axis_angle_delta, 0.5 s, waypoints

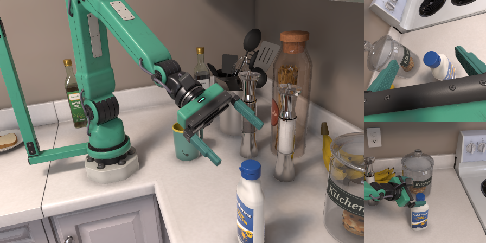R 426 261 261, 73 45 -51, 32 -89 -32, 110. Camera 967 34 578, -89 20 -42, 25 97 -8

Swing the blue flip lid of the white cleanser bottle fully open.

position: 1.1 0.6 -1.5; rotation: -0.40 0.91 -0.10 4.8; gripper: 7.0
